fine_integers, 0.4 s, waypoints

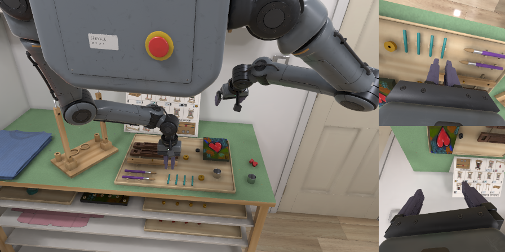R 480 -231 1134, 64 11 -76, -28 96 -9, 94. L 331 -3 867, 0 0 -100, -5 100 0, 18. Base. Camera -504 -145 1593, 85 7 -52, 11 -99 5
47992,-23083,113410,-3848,24013,165,9400,33092,-318,86719,-765,31383,-39,1758,0,0,0

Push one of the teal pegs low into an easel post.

47992,-23113,113418,-3848,24013,164,9400,33122,-320,81871,-762,31383,-28,1758,9,-7,0
